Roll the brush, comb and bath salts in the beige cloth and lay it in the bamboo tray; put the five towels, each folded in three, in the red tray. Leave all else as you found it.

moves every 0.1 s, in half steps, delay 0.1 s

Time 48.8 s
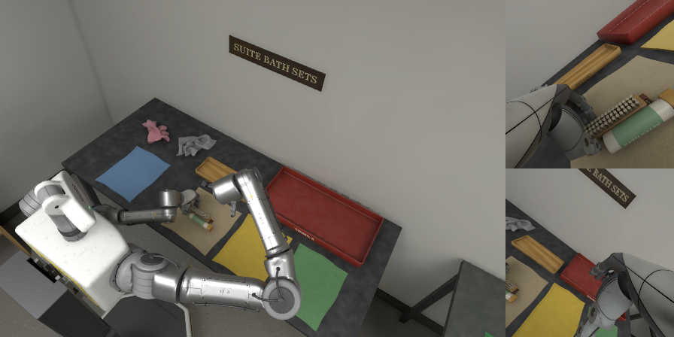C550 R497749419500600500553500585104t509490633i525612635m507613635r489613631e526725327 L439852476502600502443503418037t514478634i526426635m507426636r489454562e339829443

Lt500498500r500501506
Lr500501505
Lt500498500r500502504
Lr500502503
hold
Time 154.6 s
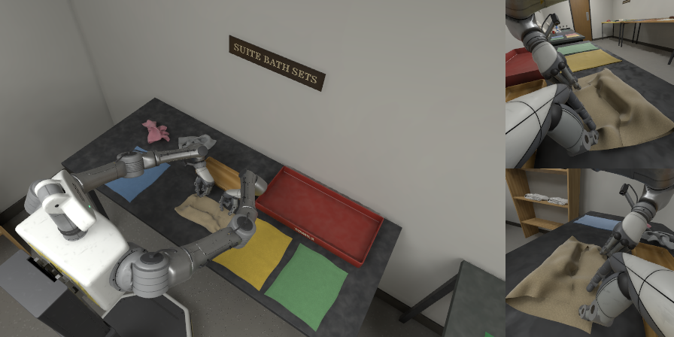C550 R480855475476589462416501555016t515527634i516572636m507547579r489543571e496779404 L446855497473589464417497555000t517462632i519447632m507453574r489456565e376780481

Rt499496501 Lt499503501i499496502m500500497
Ri500501500 Li499497502m500499499r500499499
Rt500497500 Lt499501501m500499501r500500501
Rt500498500 Lt500501502i499489502m500500505r500501506
Ri500499500 Lt499504501i498486501r500501506
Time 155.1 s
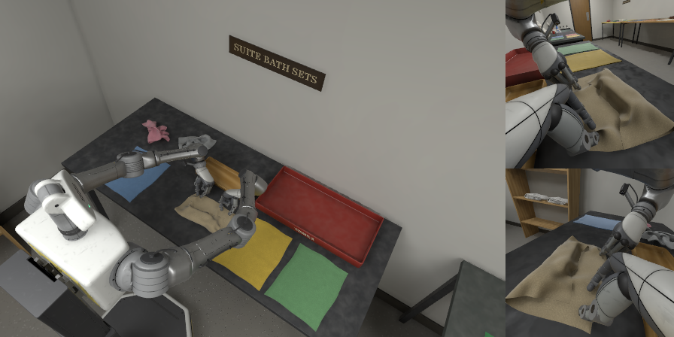C550 R480855475477589461416502554017t515527635i516573636m507547580r489543571e496779404 L446855497473589464417497555001t516465633i518444634m507452571r489455563e376780481

Rt500504499i500495499 Lt499505501i498487501r500501506
R497504494t501511498i501489498m500500497r500500498 Lm500500502r500501504
Rt501517496i502484496r500500497 Li500497500m500500502
Rt501516496m500500496r500500497 Lt500501500i500497500m500500502
Rt499493502i499509502m499500502r500500502 Li500497500m500500502
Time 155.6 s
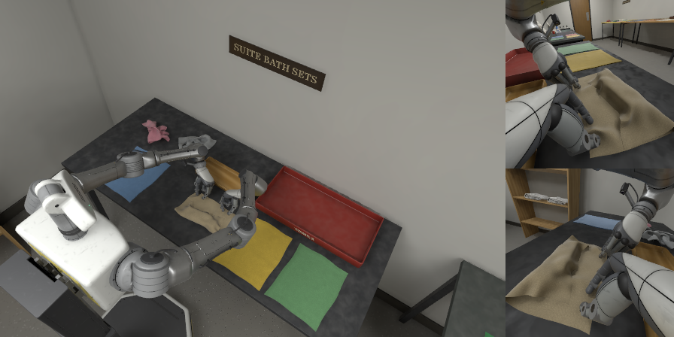C550 R480855474477589461416502555003t516536633i517563634m507547577r489543569e496779404 L446855497473589464417497555012t515470635i516431635m507453577r489457571e376780481

Ri498513503 Lm500500502
Rt497486504i498512503 Li499498500m500500502
Rt498490502i499507501m500500502 Li499499500
Rt498491501i499505501
Rt498491501i499505501 Li500501500
